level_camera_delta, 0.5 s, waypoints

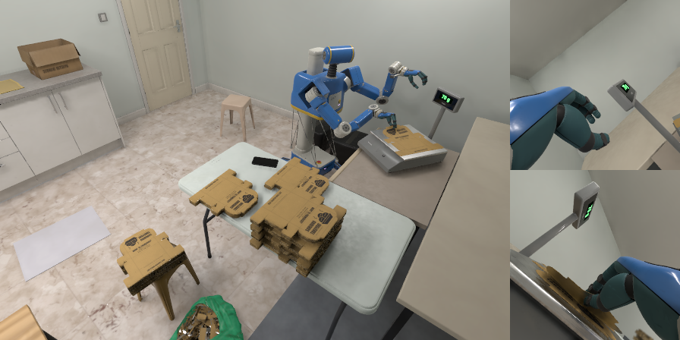R 973 975 1698, 27 56 -79, 18 -83 -53, 0, tips 15 37 126, 22 47 125, 4 48 127. L 1138 739 1855, 46 69 -56, -44 72 53, 32, tips 15 -23 124, 21 -70 125, 4 -70 125. Base. Camera 1832, 0 63 78, 100 0 0

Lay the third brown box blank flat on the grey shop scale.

R500501500500500500500t501515495i498493498m500494497 L500500500500500500501t500501500i500500501m500500500 B500500500
